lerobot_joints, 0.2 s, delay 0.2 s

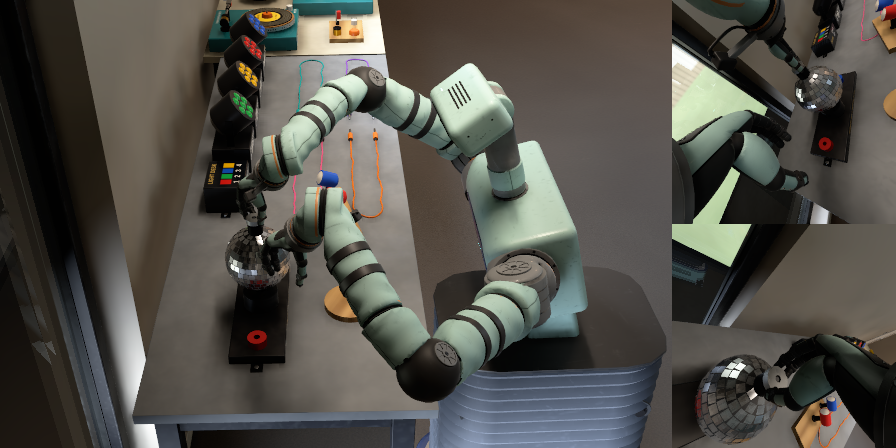R joints 141 28 -101 69 143 -126 156, 579 -14 238, -2 -1 -100, 62 -78 -1, 23, tips 12 21 104, 20 57 106, 4 56 105. L joints 95 79 -41 111 127 -96 50, 510 187 254, 0 0 -100, -78 62 0, 44, tips 13 -11 104, 20 -67 106, 5 -68 105. Torso joints 141. Base. Camera 428 1316 1149, 0 -82 -57, -100 2 -1
{"right_j1.pos": 141.2, "right_j2.pos": 27.9, "right_j3.pos": -100.9, "right_j4.pos": 68.7, "right_j5.pos": 143.5, "right_j6.pos": -126.0, "right_j7.pos": 156.1, "right_grip.pos": 29, "right_thumb_x.pos": 12.2, "right_thumb_y.pos": 20.8, "right_thumb_z.pos": 104.4, "right_index_x.pos": 20.3, "right_index_y.pos": 57.4, "right_index_z.pos": 106.0, "right_middle_x.pos": 4.3, "right_middle_y.pos": 55.8, "right_middle_z.pos": 105.2, "left_j1.pos": 95.2, "left_j2.pos": 79.0, "left_j3.pos": -41.1, "left_j4.pos": 111.5, "left_j5.pos": 127.0, "left_j6.pos": -96.1, "left_j7.pos": 50.4, "left_grip.pos": 55, "left_thumb_x.pos": 12.7, "left_thumb_y.pos": -10.8, "left_thumb_z.pos": 104.5, "left_index_x.pos": 20.4, "left_index_y.pos": -67.2, "left_index_z.pos": 105.6, "left_middle_x.pos": 5.5, "left_middle_y.pos": -67.8, "left_middle_z.pos": 105.4, "t1.pos": 140.9, "forward.pos": 0.0, "left.pos": 0.0, "turn_left.pos": 0.0}

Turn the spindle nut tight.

{"right_j1.pos": 128.4, "right_j2.pos": 41.0, "right_j3.pos": -79.4, "right_j4.pos": 86.3, "right_j5.pos": 118.0, "right_j6.pos": -113.3, "right_j7.pos": 121.9, "right_grip.pos": 37, "right_thumb_x.pos": 11.2, "right_thumb_y.pos": 16.2, "right_thumb_z.pos": 103.9, "right_index_x.pos": 19.2, "right_index_y.pos": 61.8, "right_index_z.pos": 105.6, "right_middle_x.pos": 4.1, "right_middle_y.pos": 60.8, "right_middle_z.pos": 105.0, "left_j1.pos": 95.4, "left_j2.pos": 79.1, "left_j3.pos": -41.1, "left_j4.pos": 111.5, "left_j5.pos": 127.2, "left_j6.pos": -96.2, "left_j7.pos": 50.5, "left_grip.pos": 55, "left_thumb_x.pos": 12.6, "left_thumb_y.pos": -10.9, "left_thumb_z.pos": 104.5, "left_index_x.pos": 20.4, "left_index_y.pos": -67.3, "left_index_z.pos": 105.6, "left_middle_x.pos": 5.4, "left_middle_y.pos": -68.1, "left_middle_z.pos": 105.3, "t1.pos": 140.2, "forward.pos": -0.1, "left.pos": 0.0, "turn_left.pos": 0.0}
